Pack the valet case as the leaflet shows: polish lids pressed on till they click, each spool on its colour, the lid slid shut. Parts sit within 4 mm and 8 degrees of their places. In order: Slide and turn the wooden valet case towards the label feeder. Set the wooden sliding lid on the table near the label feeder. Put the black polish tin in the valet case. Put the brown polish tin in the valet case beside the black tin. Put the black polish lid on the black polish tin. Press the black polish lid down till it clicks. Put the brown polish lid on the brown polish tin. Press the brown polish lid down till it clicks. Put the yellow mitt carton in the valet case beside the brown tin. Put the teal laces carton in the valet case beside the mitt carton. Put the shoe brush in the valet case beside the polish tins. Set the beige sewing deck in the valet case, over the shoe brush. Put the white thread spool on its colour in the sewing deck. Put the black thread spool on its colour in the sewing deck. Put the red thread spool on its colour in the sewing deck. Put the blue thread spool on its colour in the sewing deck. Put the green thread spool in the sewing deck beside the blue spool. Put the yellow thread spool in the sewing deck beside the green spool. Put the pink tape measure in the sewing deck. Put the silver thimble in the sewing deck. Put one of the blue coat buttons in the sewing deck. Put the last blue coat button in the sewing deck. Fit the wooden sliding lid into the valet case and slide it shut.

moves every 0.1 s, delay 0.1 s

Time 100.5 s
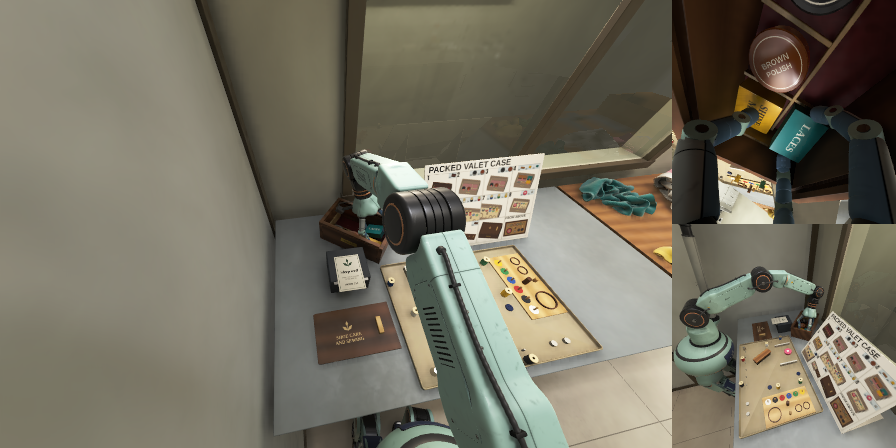C549 R530652375527593477551507586068t500459647i537521647m463520647e534566309

Ri482497496m518498497
Ri481497496
hold
Rt500492500i488502498m512502498
Ri489503498m511503498
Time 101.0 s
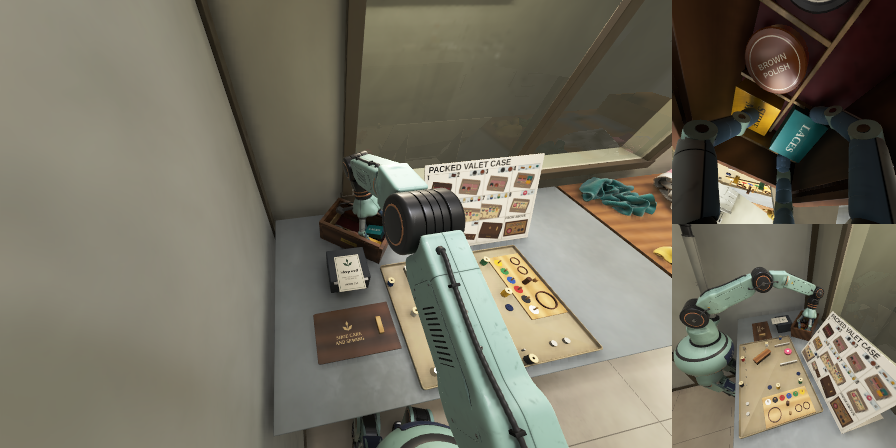C549 R531652375527594477551507586068t500459647i537520647m463521647e534566310

Ri490503498m510503498
Ri491502498m509502498
Ri492501498m508500498
Ri493500498m507500498
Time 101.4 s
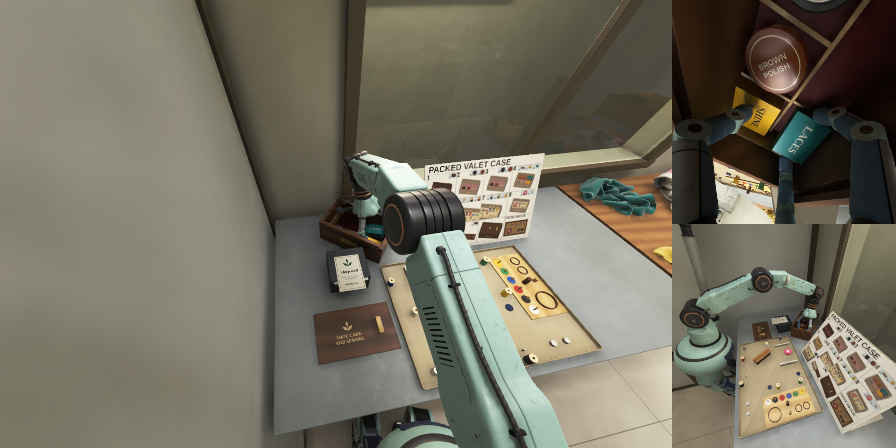C549 R531652375527594477551507586076t500452647i537525646m462525646e534566310

Ri494500499m507499499
Ri495500499m506499499
R500495500i496500499m505499499
R498482499m504498500
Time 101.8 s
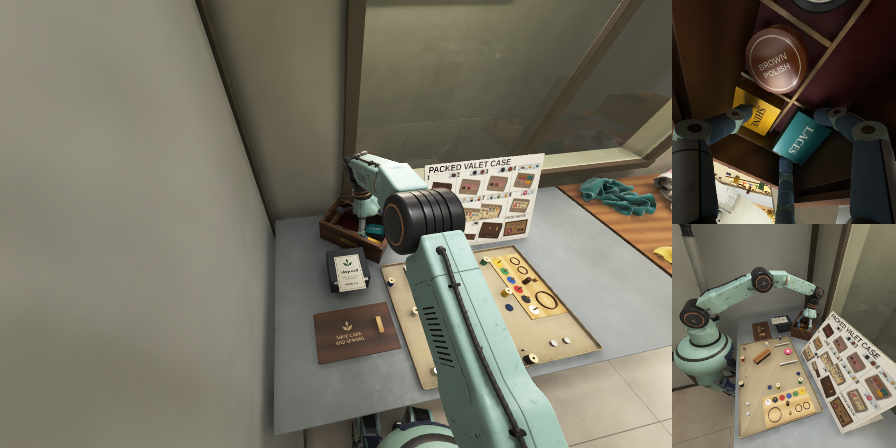C549 R531652375527593477551507586077t500452647i538525646m462525646e534566310

R497468499i497499500
R498460499i498499500m503498500
R499460500m502499500
R500470500i499499500m501499500
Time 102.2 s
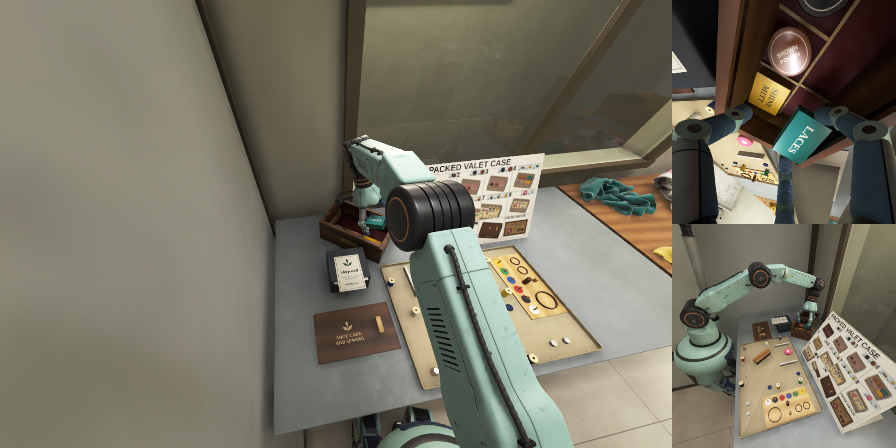C549 R530638375527594477551506586077t500451647i539525646m462524646e534561307

R500482500499500500500i499499500
R500492500i500499500m500499500
Rm499500500
Ri501499501
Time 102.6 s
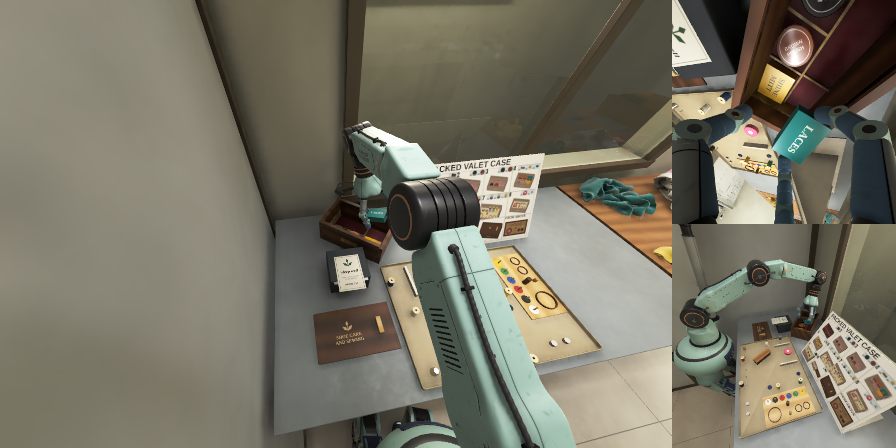C549 R530631375527593477551507586077t500451647i539524646m461523646e534558306

Rm498501501
Ri502500501
Ri502501500m498501500
hold
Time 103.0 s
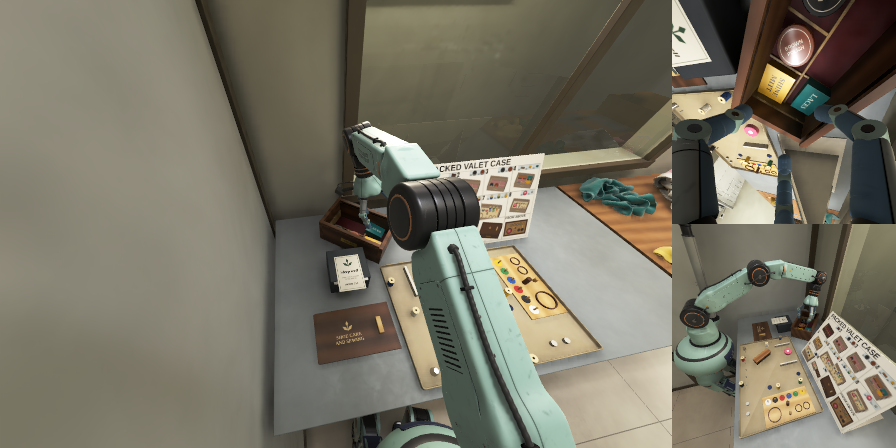C549 R530631375527593476551507586080t500451647i541524647m459524647e534558306

hold
Rm499500500
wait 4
R504500505504499502500
R508501510508499505500
R512500513510499506500
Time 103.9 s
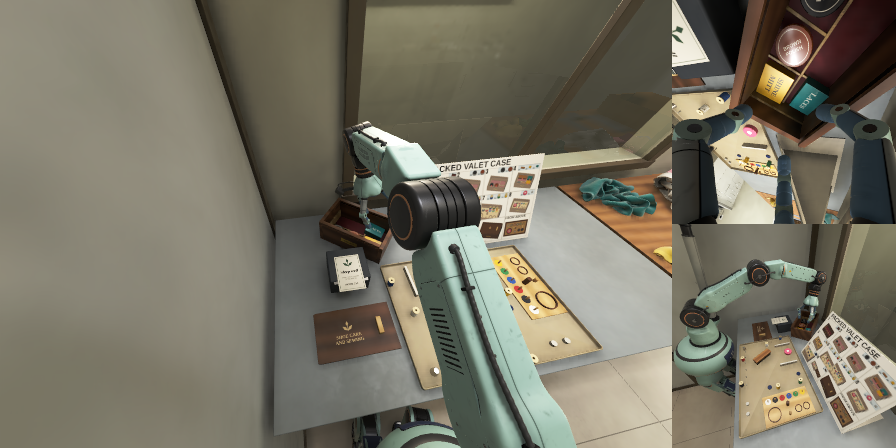C549 R530631375526594479550506586081t500451647i542524647m458525647e535557306

R514500515511499507500
R514500516512499507500
R514501516513499507500
R513501516513498507500
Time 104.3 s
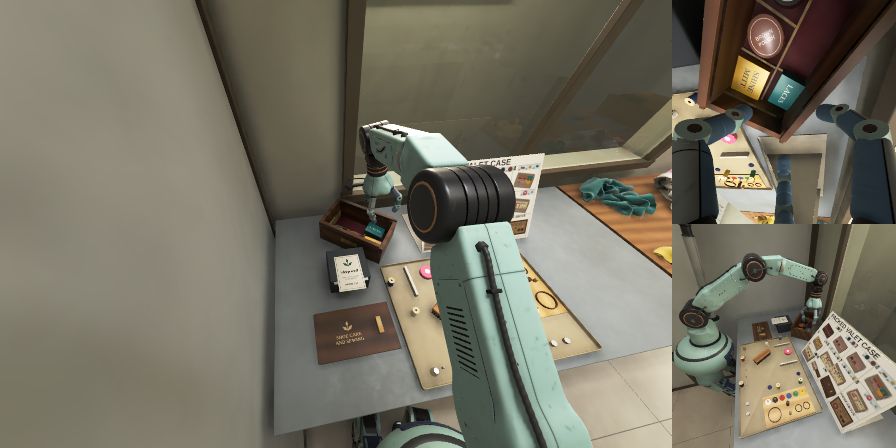C549 R536632382517598494549497587081t500451647i542525647m458525647e540550303

R513504515512499506500
R508519510508499505500
R504533505504499502500
R501536502502500501500
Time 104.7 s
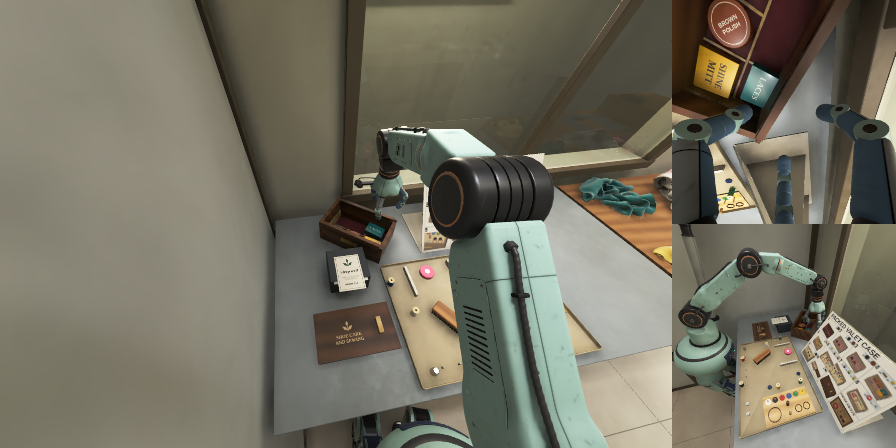C549 R540635389507599510548487587081t500451647i542525647m458525647e545546301

R500531501
R501521500
R501513500
R500507500
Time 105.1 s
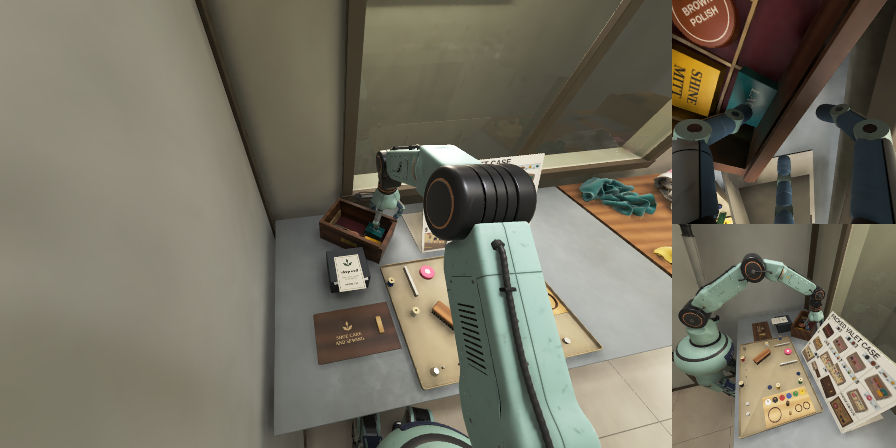C549 R541649389506599512548487587081t500451647i542525647m458525647e546550304

R500504499
R501504498
R502504497
R503504496t500498500
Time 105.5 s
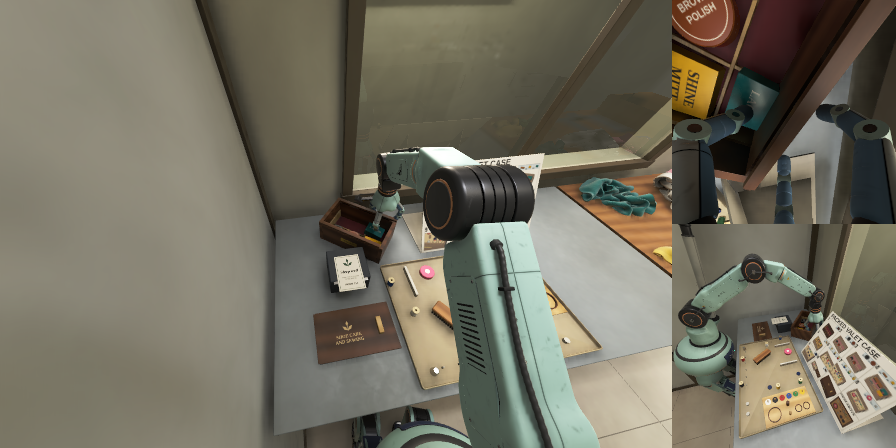C549 R541650389506599512548487587080t500453646i542525647m458525647e546551304

R504504495t500497501
R504505496t500496501
R503505497t500495501
R503506497
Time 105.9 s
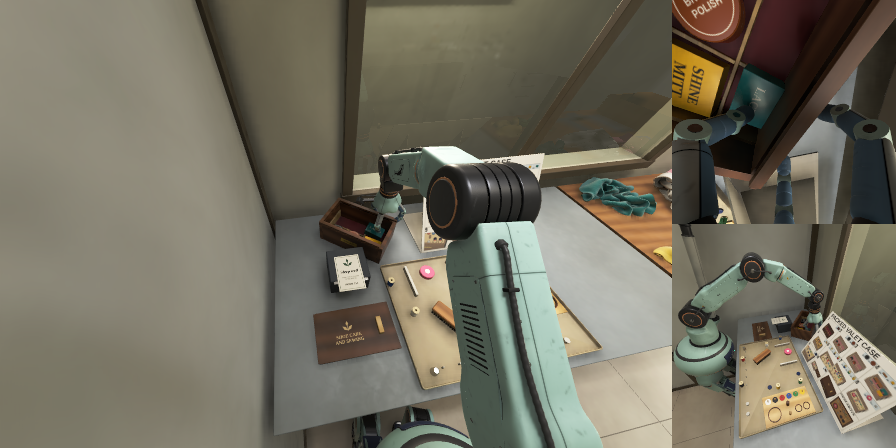C549 R542650388506599512548487587080t500454646i542525647m458525647e546549303

R503506497t500494501
hold
Rt500493501
Rt500493501
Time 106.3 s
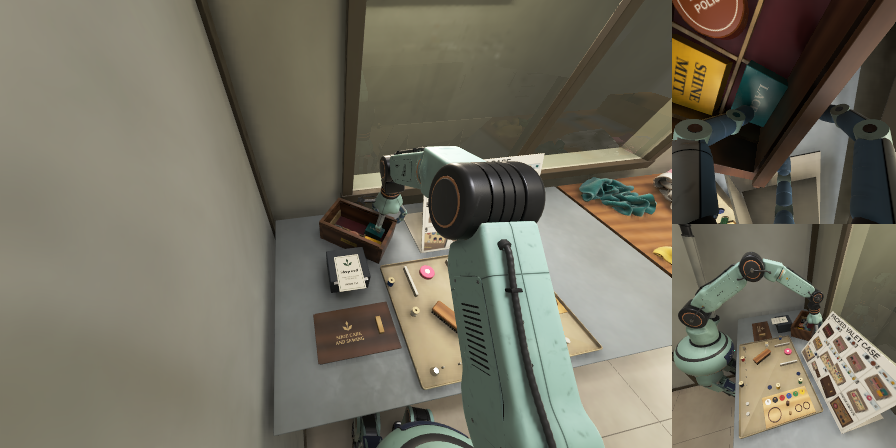C549 R542651387505599512548487587080t500454646i542525647m458525647e547549303

Rt500493501
Rt500493501
Rt500493501
hold
Rt500493501
R500504499t500492501
R499497500
R497489502501501499500
R492488508502505499500t500499500
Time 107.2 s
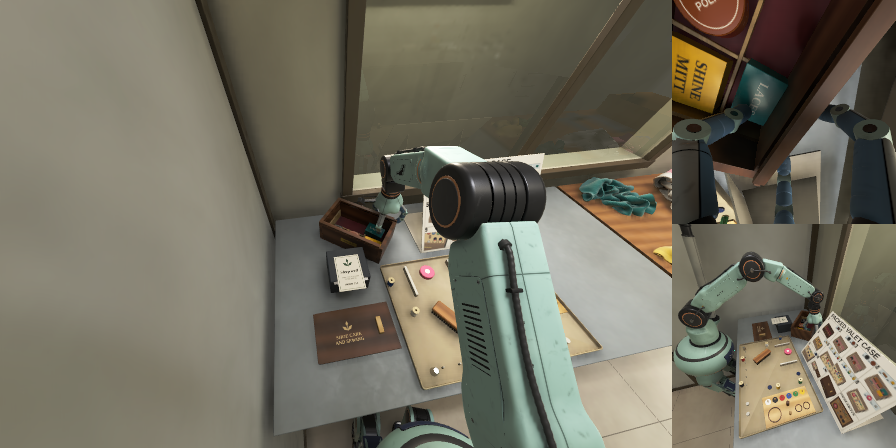C549 R543650387506599511548488587084t500448647i542525647m458525647e547549303

R488494512502508499500t500505500
R486499515502509500500t500506499
R486500516502509500500
R487502514502508500500
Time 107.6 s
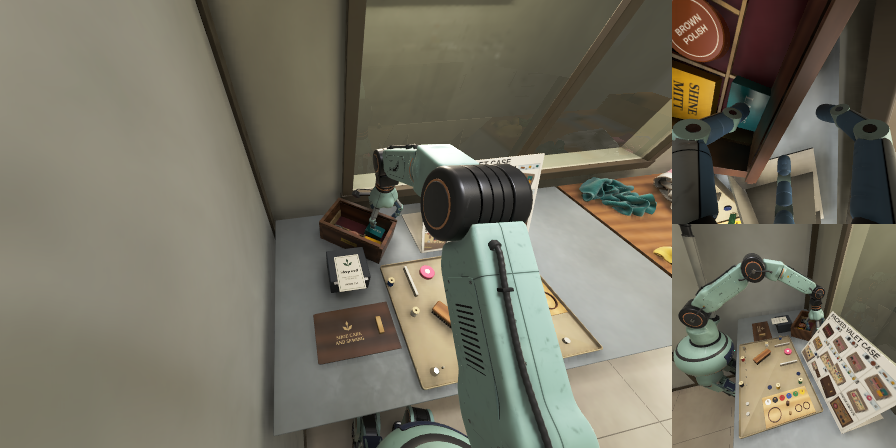C549 R538647391507599513557485581083t500449647i542525647m458525647e544551304

R489505511502507501500
R493509507
R498512503501501500500
R500513501
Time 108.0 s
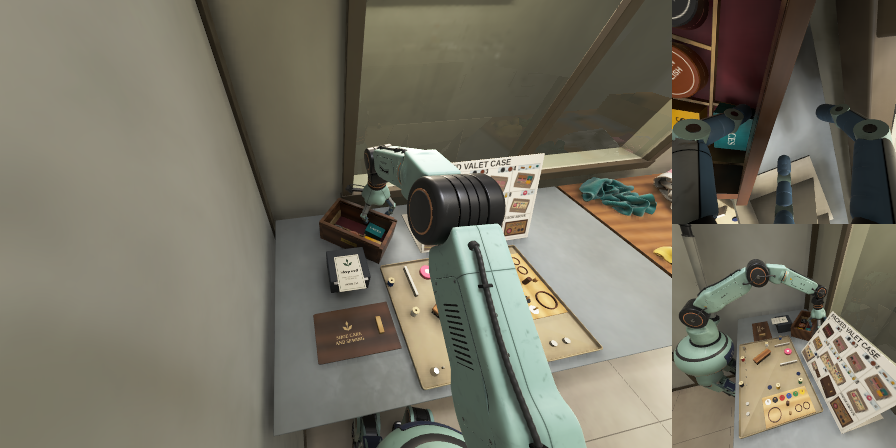C549 R534649396508599514565484575082t500451646i542525647m458525647e542557307

R501511500
R502506499
R503502498
R504500497
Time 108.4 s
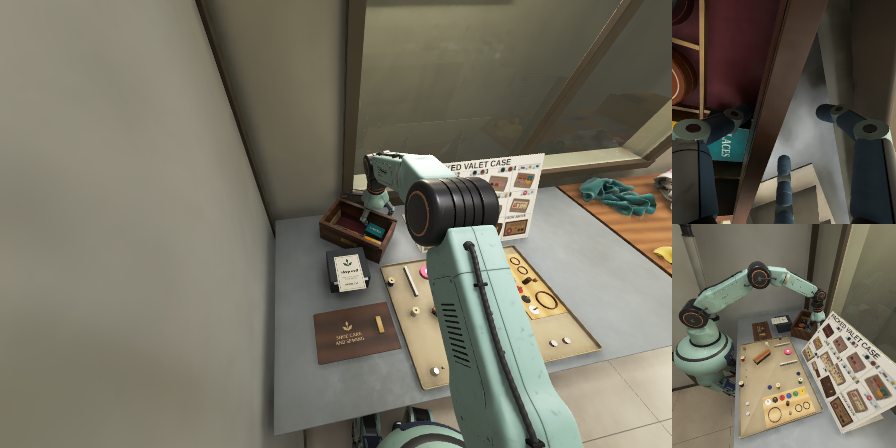C549 R534653396508599515565483575082t500451646i542525647m458525647e542559308

R503500496
R503500496
R503500496
R502500496
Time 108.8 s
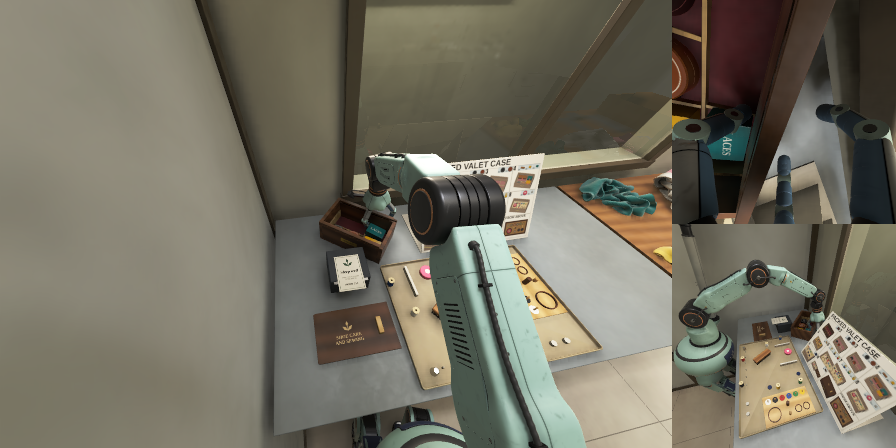C549 R535653395508599515565483575082t500451646i542525647m458525647e542557307

R502500497
hold
hold
R499500500
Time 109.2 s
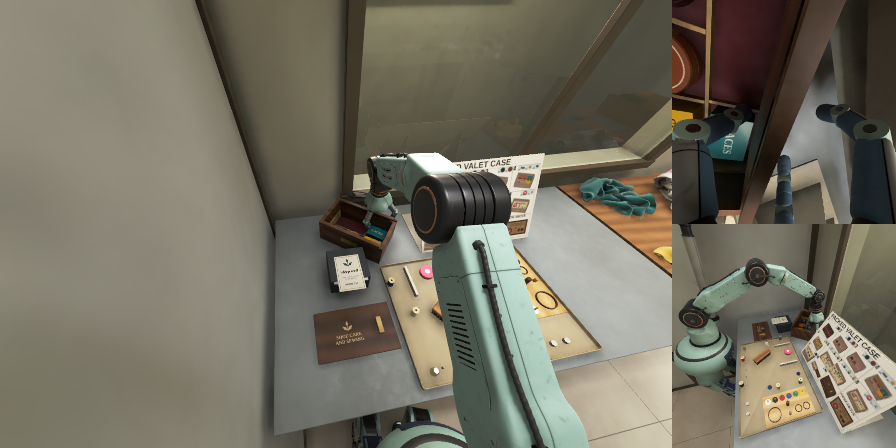C549 R536653394508599515564483575082t500451646i542525647m458525647e543555306

R498500501
hold
hold
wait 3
R496487496t500505500i496497500m504497500
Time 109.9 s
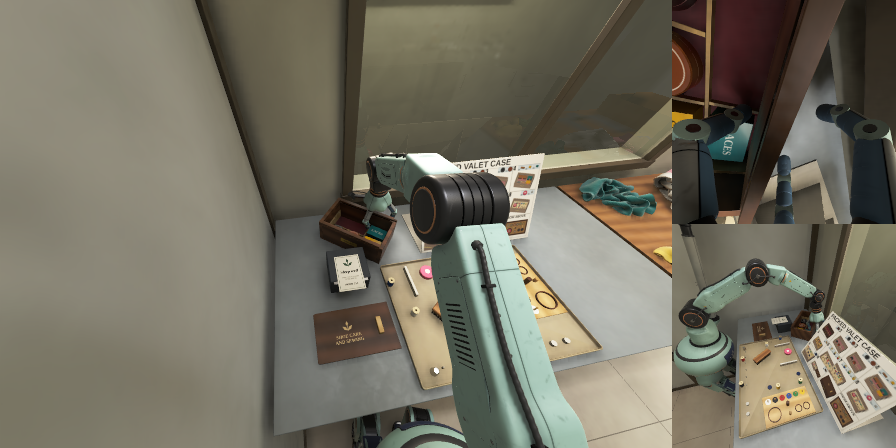C549 R536653394508599515564483575082t500451646i542525647m458525647e543556306

R492473493
R493459494t500505500i496497500m504497500
R498455494t500505500i495498500m504498500
R508466483499501500500t500502500
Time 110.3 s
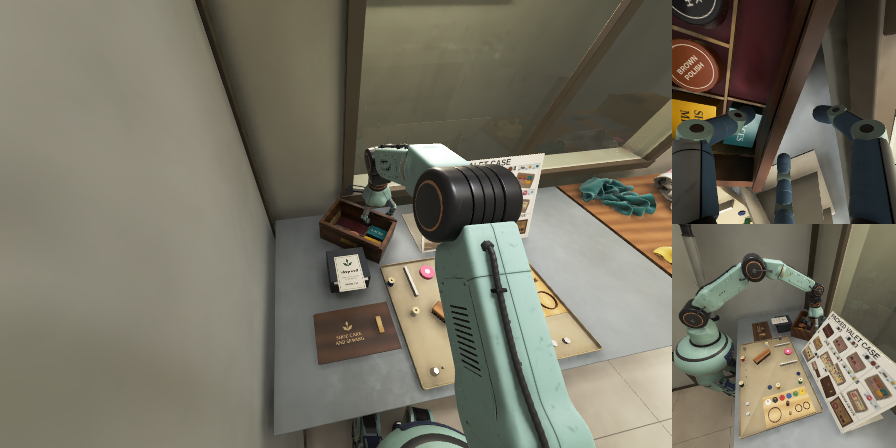C549 R533643392508598515564483575073t500456646i539522647m461522647e542549303

R516485469498502501500t500506499i492496498m508496498
R522497459498502501500t500502500i498498500m503499500
R524503454498501501500t500505500i494496499m506496499
R525505453498501501500t500499501i502501501m498501501
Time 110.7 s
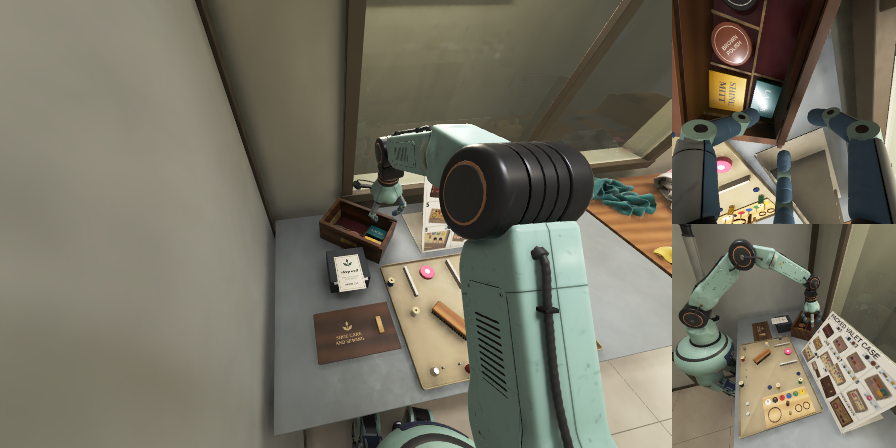C549 R539634380508599514566485573061t500461646i533519646m467519646e545536293

R525505454497502501500
R525505453497502501500
R525505453497502501500t500499500
R524505454
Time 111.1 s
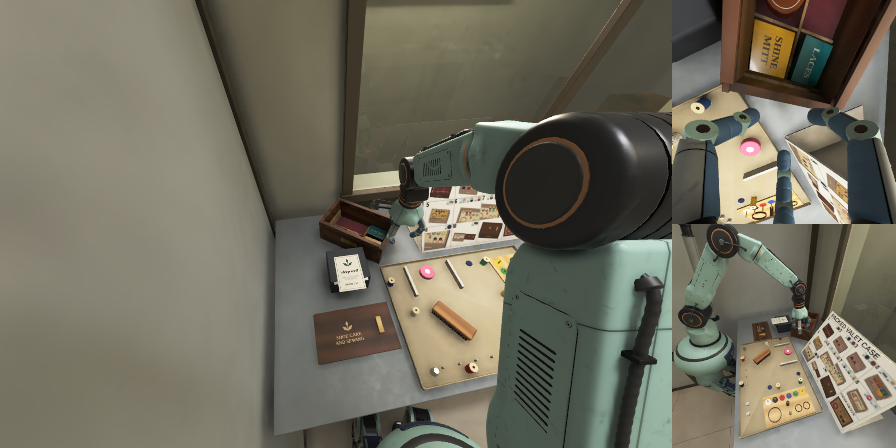C549 R551636359506599511568488572063t500460647i534520647m466520647e551524281

R525506453497501501500
R525506453497502501500
R525506452497502501500
R524505453
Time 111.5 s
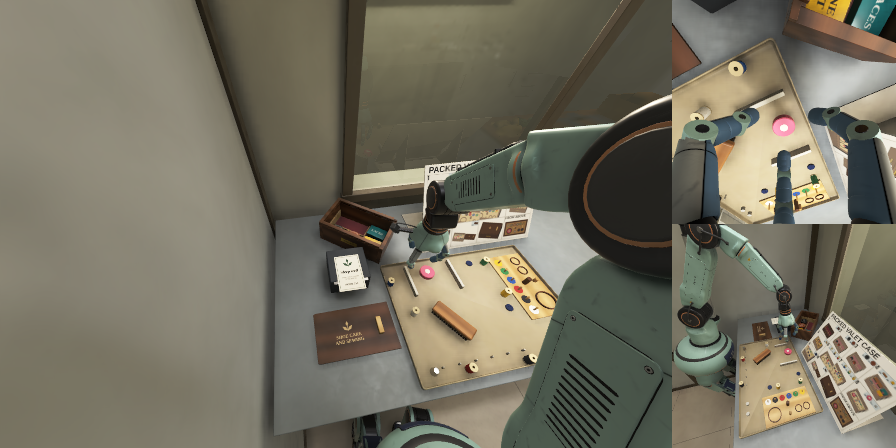C549 R562639338505600508570491571064t500460647i534520647m465520647e555517270

R525505453498501500500
R525505454497502501500
R524506455497502501500
R521507459
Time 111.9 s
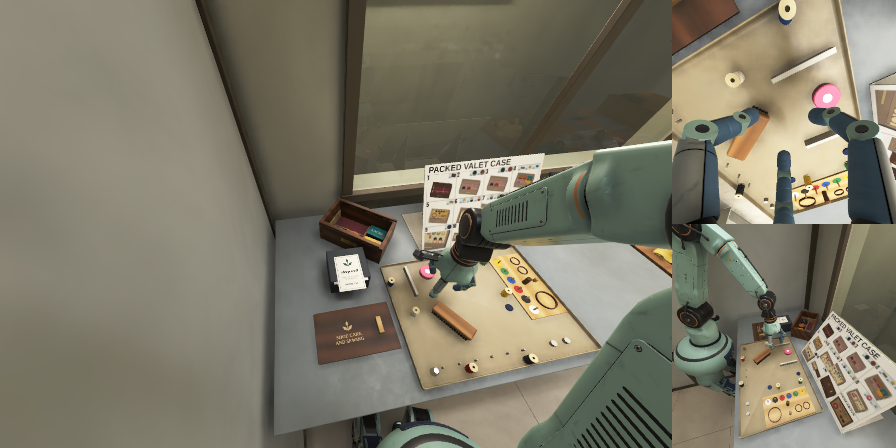C549 R573641317503600505571494570064t500460647i534520647m465520647e558512260

R517507467498501500500
R511510480
R505512491
hold
